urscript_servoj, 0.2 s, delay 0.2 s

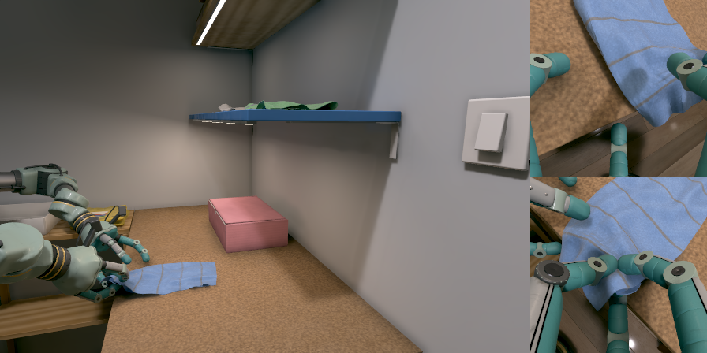R joints 96 42 -108 114 -144 36 -14, 586 -57 36, 58 58 -57, 41 -81 -41, 2, tips 0 -10 144, 8 3 143, -8 4 143. L joints 83 41 -94 113 -152 49 7, 595 51 16, 62 -53 -58, 1 -73 68, 94, tips 0 55 146, 48 -28 146, -48 -27 146. Torso joints 176. Base. Camera 684 -796 385, 30 94 -17, 95 -30 1
servoj([1.6793, 0.7330, -1.8804, 1.9844, -2.5210, 0.6285, -0.2485]) # right
rq_move(252) # right
set_thumb([0.000, -0.010, 0.144]) # right
set_index([0.008, 0.003, 0.143]) # right
set_middle([-0.008, 0.004, 0.143]) # right
servoj([1.4514, 0.7088, -1.6327, 1.9746, -2.6581, 0.8623, 0.1188]) # left
rq_move(86) # left
set_thumb([0.000, 0.055, 0.146]) # left
set_index([0.048, -0.028, 0.146]) # left
set_middle([-0.048, -0.027, 0.146]) # left
set_torso([0.176])
set_base([0.000, 0.000, 0.0000])

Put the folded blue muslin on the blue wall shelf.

rq_move(238) # right
set_thumb([0.000, 0.006, 0.134]) # right
set_index([-0.013, -0.007, 0.128]) # right
set_middle([0.014, -0.008, 0.127]) # right
servoj([1.4494, 0.6956, -1.6300, 1.9722, -2.6698, 0.8788, 0.1284]) # left
rq_move(82) # left
set_thumb([0.000, 0.056, 0.146]) # left
set_index([0.049, -0.028, 0.146]) # left
set_middle([-0.048, -0.028, 0.146]) # left
set_base([0.000, 0.000, -0.0001])
